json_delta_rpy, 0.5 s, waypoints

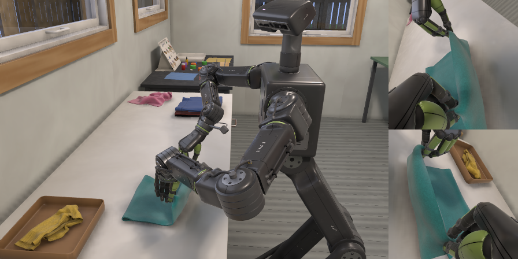R 352 -40 899, 4 -4 -100, 78 63 1, 0, tips 18 42 124, 22 55 127, 3 46 125, -13 47 122, -28 49 109. L 387 183 889, 10 2 -100, -17 99 0, 0, tips 13 -48 122, 22 -51 126, 3 -45 125, -13 -47 122, -28 -49 109. Base. Camera 188 1138 1534, 12 -92 -38, -99 -12 0

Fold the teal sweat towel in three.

{"right": {"position": {"x": 35.0, "y": -10.6, "z": 37.6}, "rotation": {"roll": -0.1, "pitch": 0.1, "yaw": -0.5}, "thumb": {"thumb_x": 1.8, "thumb_y": 35.1, "thumb_z": -19.6}, "index": {"index_x": -3.1, "index_y": -24.8, "index_z": -11.4}, "middle": {"middle_x": 3.1, "middle_y": -9.2, "middle_z": -5.4}, "ring": {"ring_x": 0.0, "ring_y": 0.6, "ring_z": 0.0}, "little": {"little_x": -0.4, "little_y": 0.8, "little_z": 0.0}}, "left": {"position": {"x": 32.3, "y": -10.3, "z": 34.8}, "rotation": {"roll": -0.1, "pitch": 1.0, "yaw": -1.1}, "grip": 0.01, "thumb": {"thumb_x": 6.2, "thumb_y": -30.1, "thumb_z": -18.1}, "index": {"index_x": -3.3, "index_y": 21.9, "index_z": -10.6}, "middle": {"middle_x": 2.8, "middle_y": 8.0, "middle_z": -5.4}, "little": {"little_x": 0.1, "little_y": -0.5, "little_z": 0.5}}, "base": {"forward": -0.1, "left": -0.1, "turn_left": 0.0}}
